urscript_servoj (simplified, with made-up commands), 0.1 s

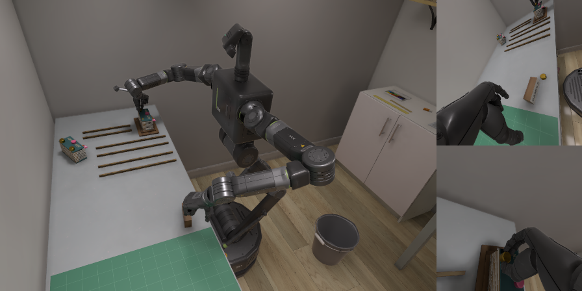R joints 45 68 -49 95 48 -116 133, 374 -527 919, 0 0 -100, -45 -89 0, 19, tips 15 29 124, 23 63 125, 7 62 125, -10 43 56, -22 41 51. L joints 43 100 -59 118 115 -42 -44, 328 377 967, 0 0 -100, -64 77 0, 52, tips 15 -1 124, 15 -93 125, 6 -44 74, -9 -40 66, -21 -39 60. Torso joints 337. Base. Camera 566 1019 1811, -34 -72 -61, -92 39 6
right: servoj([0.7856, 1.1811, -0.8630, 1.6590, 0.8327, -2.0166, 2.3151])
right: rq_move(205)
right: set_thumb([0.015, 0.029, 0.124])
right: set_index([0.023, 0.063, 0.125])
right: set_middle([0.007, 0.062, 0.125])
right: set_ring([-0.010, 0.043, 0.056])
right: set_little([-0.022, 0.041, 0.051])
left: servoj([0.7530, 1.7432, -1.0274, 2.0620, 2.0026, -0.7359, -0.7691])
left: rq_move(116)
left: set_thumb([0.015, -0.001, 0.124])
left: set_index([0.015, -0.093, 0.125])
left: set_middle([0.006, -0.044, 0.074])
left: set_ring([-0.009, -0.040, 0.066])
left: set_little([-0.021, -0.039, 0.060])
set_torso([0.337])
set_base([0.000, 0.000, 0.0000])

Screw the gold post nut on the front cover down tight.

right: servoj([0.7900, 1.1837, -0.8702, 1.6558, 0.8434, -2.0154, 2.3314])
right: rq_move(245)
right: set_thumb([0.016, 0.040, 0.121])
right: set_index([0.023, 0.058, 0.123])
right: set_middle([0.007, 0.057, 0.123])
right: set_little([-0.021, 0.041, 0.052])
left: servoj([0.7538, 1.7440, -1.0268, 2.0624, 2.0036, -0.7367, -0.7689])
left: set_thumb([0.015, 0.000, 0.124])
set_base([0.000, 0.000, 0.0004])
